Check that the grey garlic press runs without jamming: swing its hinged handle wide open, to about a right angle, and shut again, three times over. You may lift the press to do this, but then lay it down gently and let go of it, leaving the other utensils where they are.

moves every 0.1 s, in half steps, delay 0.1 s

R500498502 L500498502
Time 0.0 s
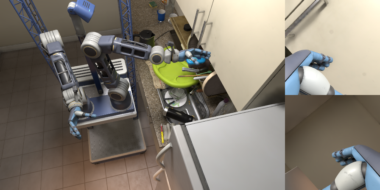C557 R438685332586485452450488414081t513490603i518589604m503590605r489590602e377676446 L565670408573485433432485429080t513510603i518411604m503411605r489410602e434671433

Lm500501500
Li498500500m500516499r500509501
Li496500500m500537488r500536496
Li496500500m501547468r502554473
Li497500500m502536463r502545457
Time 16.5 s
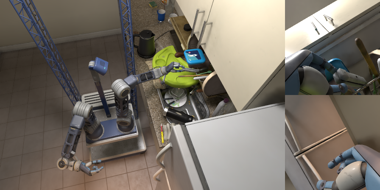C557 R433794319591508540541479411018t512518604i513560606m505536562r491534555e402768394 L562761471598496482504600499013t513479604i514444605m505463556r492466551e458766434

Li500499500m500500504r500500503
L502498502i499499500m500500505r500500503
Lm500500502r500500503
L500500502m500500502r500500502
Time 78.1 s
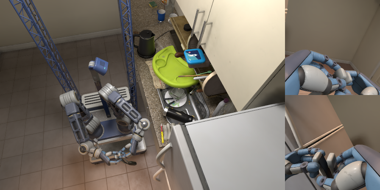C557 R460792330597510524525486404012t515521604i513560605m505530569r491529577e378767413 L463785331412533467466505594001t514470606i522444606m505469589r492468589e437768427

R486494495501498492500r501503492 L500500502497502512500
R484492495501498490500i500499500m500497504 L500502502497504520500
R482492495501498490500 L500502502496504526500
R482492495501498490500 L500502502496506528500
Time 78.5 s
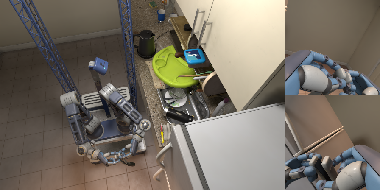C557 R457791329597505526526485405019t513518605i513561605m505538561r492534555e379767412 L463785331409524468467504594001t514470606i522444606m505468589r492468589e440767426

R484494495501498492500 L500502502496506530500
R486494495500498494500 L500502502496504528500
R490494497500498494500 L500502502496504524500
L500500502497504518500
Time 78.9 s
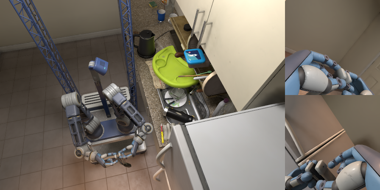C557 R454789327596499527527484405019t513518605i513561606m505537562r492534555e381766411 L463786331404503471471500596001t514470606i522444606m505468589r492468589e445767426

R498498502 L498498502497502512500
L498498502500502506500
hold
L500498502
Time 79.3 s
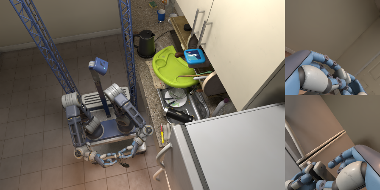C557 R453789327596497527527484405019t513518605i513561606m505537562r492534555e381766410 L462786331404493473473498596001t514470606i522444606m505468589r492468589e447766425

hold
R500498502500498498500
R504500502502496494500
R508502503503496488500
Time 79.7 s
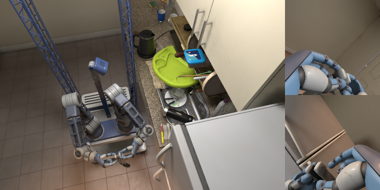C557 R453789327596496528527484405019t513518605i513561606m505537562r492534555e382766410 L462786331404493473473498596001t514470606i522444606m505468589r492468589e447766425

R508502503501494486500
R506502502501494488500
R504500502
hold
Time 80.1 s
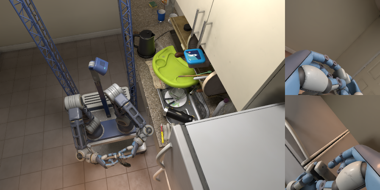C557 R455790327594488532530483406018t513518605i513561606m505537562r492534555e387766407 L463786331404493473473498596001t514470606i522444606m505468589r492468589e447766425

hold
hold
Rt500506500i500494500
hold
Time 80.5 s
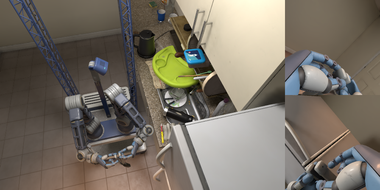C557 R455790327594487532530483406018t513518605i513561606m505537562r492534555e387766406 L463786331404493473473498596001t514470606i522444606m505468589r492468589e447766425

Rt500506500i500494500
Rt500505500i500494500
Rt500505500i500494500
Rt500505500
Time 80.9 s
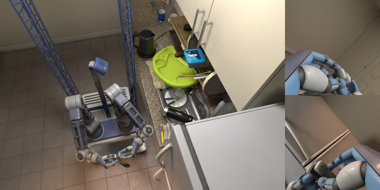C557 R455790327594487532530483406009t513524605i513554606m505537562r492534555e387766406 L463786331404493473473498596001t514470606i522444606m505468589r492468589e447766425

Rt500508498i501491498
Rt503523490i505475489m500500498r500500498
Rt505536479i508463477m500500497
Rt506540475i510460472r500500497
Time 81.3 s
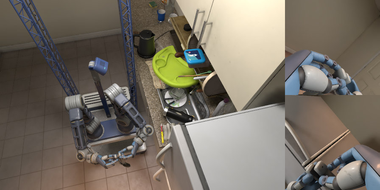C557 R455790327594487532530483406005t513527605i513552606m505537562r492534555e387766406 L463786331404493473473498596001t514470606i522444606m505468589r492468589e447766425

Rt506540475m500500497
Rr500500498
Rt506539476i510460472m500500497r500500498
Rr500500498
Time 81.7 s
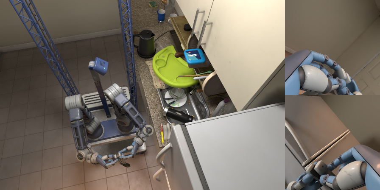C557 R455790327594487532530483406003t513529604i513552606m505537558r492534552e387766406 L463786331404493473473498596001t514470606i522444606m505468589r492468589e447766425

hold
Rm500500498r500500498
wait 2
R502498502m500500498r499501499 L496500502495502512500
R506496504 L492502499493502522500
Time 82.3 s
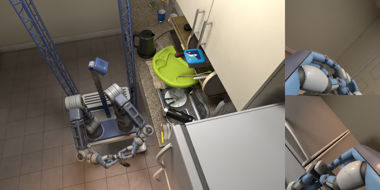C557 R455790327594487532529483406003t513529604i513552606m505537555r492534549e387766406 L462786331404492473473498596001t514470606i522444606m505468589r492468589e447766425

R514496507500500502500 L486504497493504522500
R519494511500500504500m500501499r500501499 L478504497495504518500
R523494514498500504500 L474504496r499499501
R521494509498500504500 L478502497500502500500r499498501
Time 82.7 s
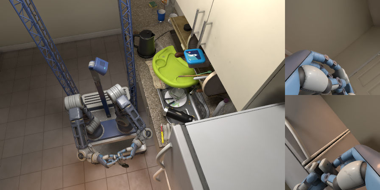C557 R457789327594489531529484406000t512534602i514546603m505537553r491535548e386766407 L461786330406476475475498597001t514470606i522444606m505469589r492469589e451766424

R519496511498498504500t507533479i508467478r500501499 L480500497500502496500m499500499r499497502
R521496511 L478500499500502496500r500496503
L478500499m499499500r500496503
Lm500499501r499495504
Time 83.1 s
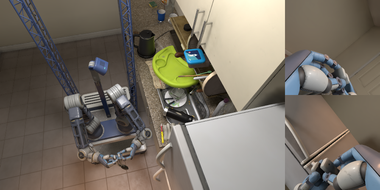C557 R458789327595491530529484406000t511535602i514543602m505538553r491536547e386766408 L461787330406478474474499597001t514470606i523444606m504469588r491468588e451766424

R511496511 L486498503
R503496508 L494496506
R500496504 L500496504500502496500m501500500r500501500
R498498502 L502496504503500492500r500503498
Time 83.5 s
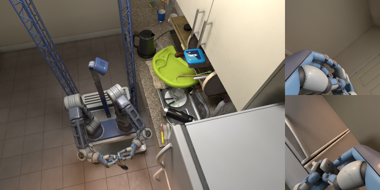C557 R457789328595491531530483406000t511534602i514543602m505538553r491536547e386766407 L461787330406479475475499597001t513470606i523444606m504468588r491465591e451766424

R496498502 Lr500505497
Lr500501499
hold
L502498502
Rt505526485i505476485
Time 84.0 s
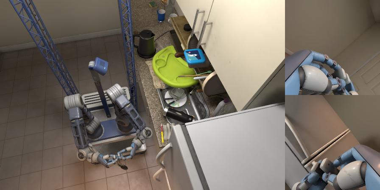C557 R457789328594491532530483406000t512534602i514543602m505538553r491536547e386766407 L461787331405482475475498597001t513470606i522444606m505468588r491469589e450766424

Rt502510496i502491496
Rt500499500i500501500
Rt500498500i499503501
Rt500497500i499505501
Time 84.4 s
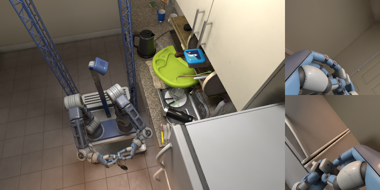C557 R457789327594491532530483406000t512532603i515543602m505538553r491536547e386766407 L461787330405482475475498597001t513470606i522444606m505468588r491468589e450766424

Rt500492501i498511502m500498503r500499504
Rt501490501i498514502m500499503r500497505
Rt501492501i498512502m500499506r500498506
Rt501496501i500504501r500499505
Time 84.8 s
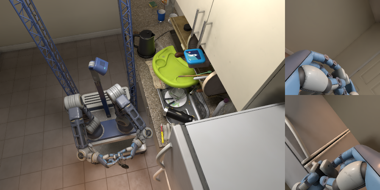C557 R457789327594491531530483406008t512525603i513554604m506536555r491535550e386766407 L461787330405482475475498597001t513470606i522444606m505468588r491468589e450766424

Ri500499501m500500505r500500504 L498498502498500500500
Rm500500502 L498498502496500498500
Rm500500502 L500498502494500498500
Rm500500502 L500498502494500500500
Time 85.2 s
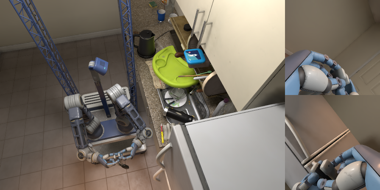C557 R457789327594491531530483406014t512521604i513558606m506536561r491534555e386766407 L461787330405482475475499597001t513470606i522444606m505468588r491468589e450766424

L498498502494500500500
hold
R490500499498502500500 L500498502496500498500
R480502497496502500500 L500498502494500498500
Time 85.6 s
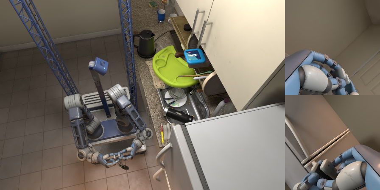C557 R457789327594491532530483406014t512521604i513557606m506536562r491534555e386766407 L461787330405482476475503597001t513470606i522444606m505468588r491468589e451766424

R476502494494502500500
R476504494492504499500
R476504494494504500500 L500496504498500500500
R480502497496502500500
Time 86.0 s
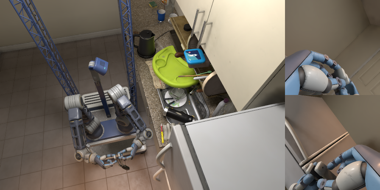C557 R452790326595492530528479406014t512521604i513557606m506536562r491534555e386766407 L461787330405482476475506597001t513470606i522444606m505468588r491468589e452766424

L498498502
hold
hold
hold
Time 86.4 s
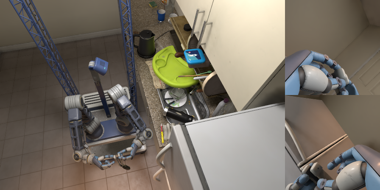C557 R450791325595492529527478406014t512521604i513557606m506536562r491534555e387766406 L461787330405482476475506597001t513470606i522444606m505468588r491468589e452766424

R500500500496500498500t500505500i500494500
R502504500494500494500
R504506498495500492500t500505500i501493500
R504506498495500492500t500505500i501494500
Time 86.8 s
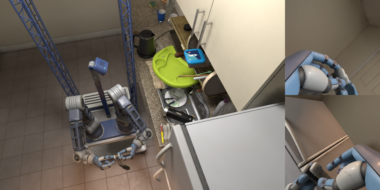C557 R450791325595491529526475407009t513524605i513554606m506536562r491534555e388766405 L461787330405482476475506597001t513470606i522444606m505468588r491468589e452766424

R504504500496500494500t500504500
R504504502496500494500t500504500
Rt500503499i500495498
Rt500502500i500500499
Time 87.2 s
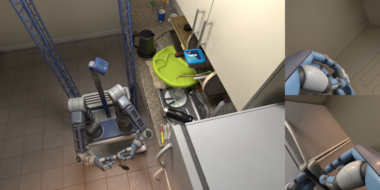C557 R451792324595487530525471408001t513529605i514548606m506536562r491534555e393767402 L461787330405482476475506597001t513470606i522444606m505468588r491468589e452766424

R504496502i500501500
R510496505 L498498502
R512496507 L494498500
R512496507500500502500 L488500499
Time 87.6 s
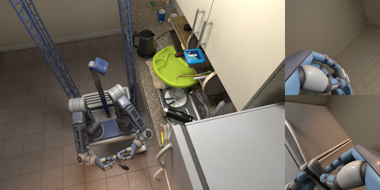C557 R452792324595486530524470408000t513531604i514548605m506536562r491534555e393767402 L461787330405482476475506597001t513470606i522444606m505468588r491468589e452766424

R516496507 L484500499500500498500r500499501
R519496511500500504500 L478500499500500496500m499501501r500498502
R523494514498500504500i500499500 L474502496500502496500r500496503
R527492516498498504500 L472502496500502496500m499501502r499495504
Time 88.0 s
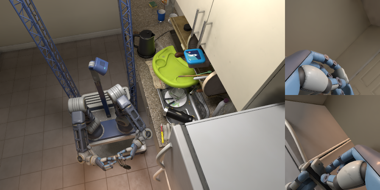C557 R453792324595488528523471407000t512531604i513549606m506536562r491534555e392766403 L461787330405483474473506596001t514470606i522444606m505469588r491469588e451766424

R529494516498498504500 L472502496500502496500m500499503r498492506
R527494516498498504500t502502500i501496499 L472500496500502496500m500497503r498490508
Ri501493499
Rt501503500i501489498 L480498497500504500500
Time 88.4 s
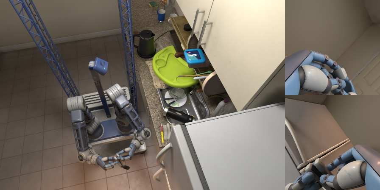C557 R455791324596490526522471407004t512529605i512555607m506536562r491534555e390766404 L459788329405486473472506596000t513470606i522447604m504472587r492469588e449766425

Rt501501500i501490497 Lm501497501r500503497
Ri502489496 Lm501496502r501505494
Rt501500500i502488496 L486496501m501495504r500507492
R506500506i502489497 L494496504m500493506r500505494
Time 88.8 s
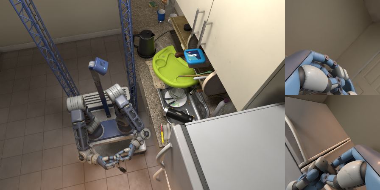C557 R456792325596491527524470407000t513531604i513552606m506536562r491534555e390766405 L458788329404487474473506596000t514468605i522445605m504470586r491468589e449766425

R498500504i501492498 L502496504i496518493m499492508r500501500
R494500502t499508498i502490497m500500499r500500499 L506496504t501482493m498490510r500497504
R492500501t499514495i503486495m500500497r500500497 L508494505
hold
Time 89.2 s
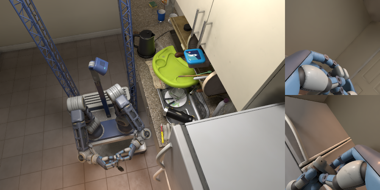C557 R455792325595491528525470408001t514530605i513550606m506536562r491534555e390766404 L458788330404487475474506596000t515467605i522443606m505467590r491471586e450766424

Rt499512495i501487495m500500497
Rt498510497i500488496m500500497r500500498 L506496502
Rr500500498
Rt500514495i503484494m500500497r500500498
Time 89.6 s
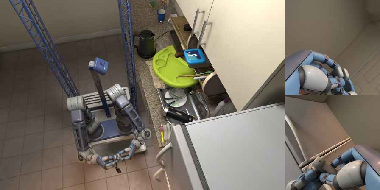C557 R455792326595491528525470408000t514531604i513551606m506536559r491534552e390766404 L459788330404487475474506596001t513467605i522444606m504464593r491469588e450766424

R498502502t502523489i505475488r500500498
R502502502t502526487i505471485m500500497r500501498
Rt502526487r500501498
Rm500500498r500501498
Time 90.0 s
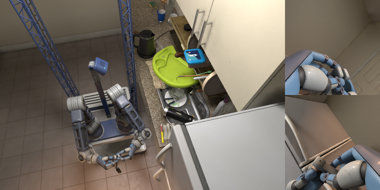C557 R456792326595491528525470408000t514532604i513550606m506537555r491534549e390766404 L459788330404487475474506596001t513467605i522444606m504464593r491469588e450766424

Rm500501498
hold
hold
Rr500501499 Lt502491497i498510497m500502498
Lt501500500i500501500m500499500
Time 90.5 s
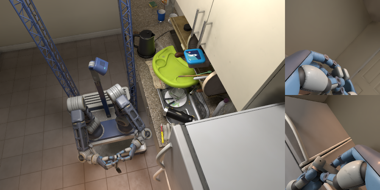C557 R456792326595491528525470408000t514532604i513550606m506538553r491535548e390766404 L459788330404487475474506596001t513467605i522443606m504464593r491469588e450766424

Lt500502500i501498500m500499500
Lt500504500i501496500m500499501
Lt500515499i499489500m501502494r500503491
Lt500524498i495481500m501503480r500503479
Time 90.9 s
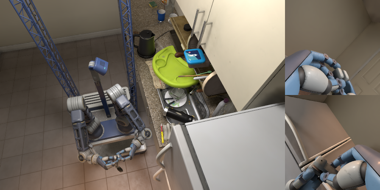C557 R455792326596491528524470408000t514532604i513550605m506538553r491536547e390766404 L460787330404487475474506596007t513471605i523439606m504464592r491469588e450766424

Lt500518499i493486500m502500474r501501477
Lt500509499i493496499m501498481r500496480
Li495506499m500499493r500497490
Li497507499m499499496r500497493
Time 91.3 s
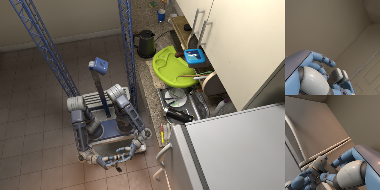C557 R455792325596491528524471408000t514532604i513550605m506538553r491536547e391766404 L460787330404486475474506596032t513490604i516426606m506465566r492469561e450766424

Li498505500m499499497r500498496
hold
Li499501500m500499499
hold
hold
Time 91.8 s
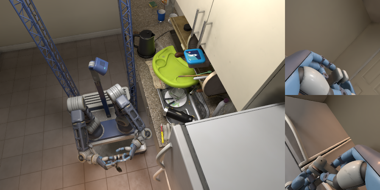C557 R455792325596491528524470408000t514532604i513550605m506538553r491536547e390766404 L460787330404486475474506596029t513490604i513432605m505464563r492467556e450766424

hold
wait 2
L510500505
L527502510
L543502515498502496500
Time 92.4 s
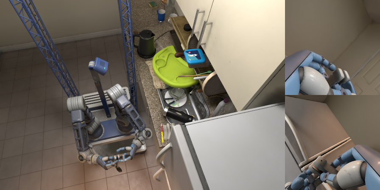C557 R455792325596491528524470408000t514532604i513550605m506538553r491536547e390766404 L461788330404486475474506596029t513490604i513432605m505464563r492467556e451766424

L547498515495506490500
L535492510489510481500
L516486503486514475500
L500482500484516473500
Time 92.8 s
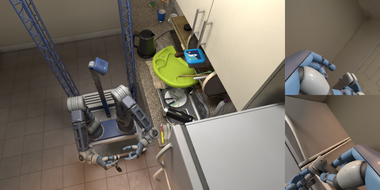C557 R455792325596491528524470408000t514532604i513550605m506538553r491536547e390766404 L470787332402495480480514597029t513490604i513432605m505464563r492467556e458766422

Rt501526487 L494480500484516471500
L494480500484516471500
L494480500484518471500
L492480499484518471500
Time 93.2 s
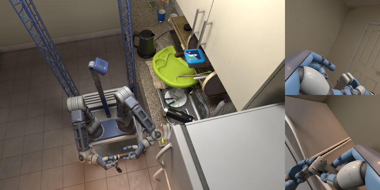C557 R455792326596491528524470408000t513532604i513550605m506538553r491536547e390766404 L469784332402516492497528596029t513490604i513432605m505464563r492467556e463767420

L492480499484516473500
L494478500484516473500
L494480500484516471500
L492480499482516471500
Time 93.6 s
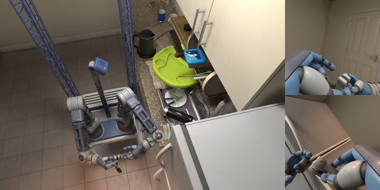C557 R455792326596491528524470408000t513532604i513550605m506538553r491536547e390766404 L468781332407536502517538591029t513490604i513432605m505464563r492467556e467767418

L492480499484516473500
L492480499484516473500
L492480501484516471500
L492482501484516471500
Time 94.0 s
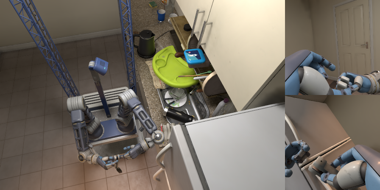C557 R455792326596491528524470408000t513532604i513550605m506538553r491536547e390766404 L466777332418557507537543582029t513490604i513432605m505464563r492467556e470768415

L492482499484516471500
L490482499484516471500e517504491
L488486501484516473500
L488492499484516473500
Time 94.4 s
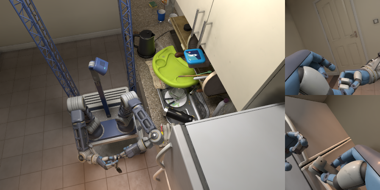C557 R455792326596491528524470408000t513532604i513550605m506538553r491536547e390766404 L465775331434574508556542571029t513490604i513432605m505464563r492467556e473769413

L484494499484516471500
L486494499484516471500
L486496499484516471500
L484496499484516471500
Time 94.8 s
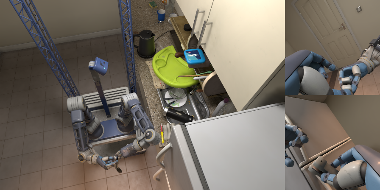C557 R455792326596491528524470408000t513532604i513550605m506538553r491536547e390766404 L463774330452588505573536559029t513490604i513432605m505464563r492467556e474769411

L482494501484516473500
L484496501484516473500
L486496499484516471500
L486496499486516473500
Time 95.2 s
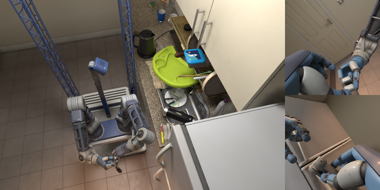C557 R455792326596491528524470408000t513532604i513550605m506538553r491536547e390766404 L460774330473596499586525545029t513490604i513432605m505464563r492467556e473769409

L488498501488514477500
L490498501489510481500
L492496501491508485500
L494496502495506492500
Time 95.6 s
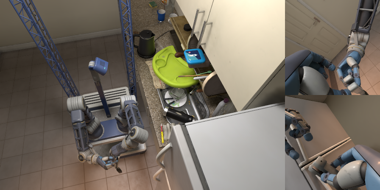C557 R455792326596491528524470408000t513532604i513550605m506538553r491536547e390766404 L458774329489599492593513535029t513490604i513432605m505464563r492467556e471769408

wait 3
Li500499500
Lt500505501i501493501m500499509
Lt500512501i504488501m499488528
L500500502498500498500t500517500i505482499m499463540
